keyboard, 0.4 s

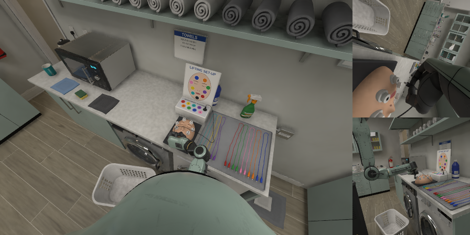R -7 788 476, -6 38 92, -99 12 -12, 0, tips 22 45 127, 25 67 131, 8 54 76, -13 51 68. Base. Camera 911, 0 80 61, 100 0 0

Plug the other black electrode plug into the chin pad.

> d2 f7 i1
